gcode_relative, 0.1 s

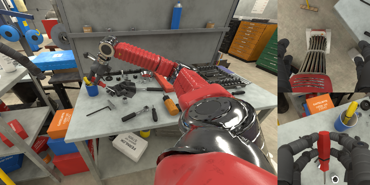R 606 -426 211, 56 10 -82, 39 -91 15, 15, tips 18 -15 145, 18 16 146, -18 18 146, -18 -17 145. L 462 -93 402, 0 0 -100, 0 -100 0, 126, tips 18 74 147, 18 -74 147, -18 -74 147, -18 74 147. Camera 75 -73 554, 44 -67 -59, -83 -55 0

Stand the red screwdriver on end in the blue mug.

T1 G91 G1 X15.8 Y-8.0 Z10.8 A3.3 B-4.4 C-1.5 S0.0
